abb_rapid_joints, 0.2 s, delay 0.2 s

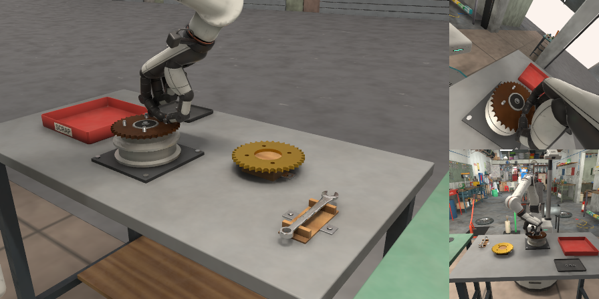R joints 14 28 85 3 100 -151, 600 -17 83, 0 0 -100, -12 99 0, 1, tips 25 50 154, 26 81 156, 9 64 89, -14 59 80, -31 60 72. Torso joints 409. Base. Camera 18 -751 409, 66 64 -39, 69 -73 -1
MoveAbsJ [14.3,28.4,85.0,3.4,100.4,-151.5], vmax, fine, tool0;
g_MoveTo 0.9;
Set_thumb [24.9,50.3,154.4];
Set_index [26.0,80.6,156.5];
Set_middle [9.4,64.4,89.3];
Set_ring [-14.1,59.4,79.8];
Set_little [-31.2,59.8,72.5];
Set_torso [408.7];
Set_base [0.0,0.0,0.0];

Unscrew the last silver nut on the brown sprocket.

MoveAbsJ [15.5,24.9,90.2,10.1,91.6,-141.1], vmax, fine, tool0;
g_MoveTo 8.4;
Set_thumb [24.8,46.0,154.4];
Set_index [25.0,87.0,156.5];
Set_middle [9.4,63.4,96.3];
Set_ring [-14.0,59.4,84.8];
Set_little [-30.2,56.8,76.5];
Set_base [0.0,-0.1,0.0];
